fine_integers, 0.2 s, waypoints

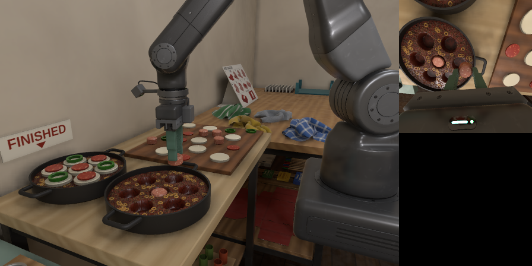R 451 93 91, 0 -1 -100, 21 -98 1, 34. Base. Camera 140 616 320, 41 -87 -29, -91 -42 -1
45090,9315,9089,31170,3376,-15,3371,0,0,0

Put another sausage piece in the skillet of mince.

42685,13911,9032,31229,3388,-25,3281,-7,12,0
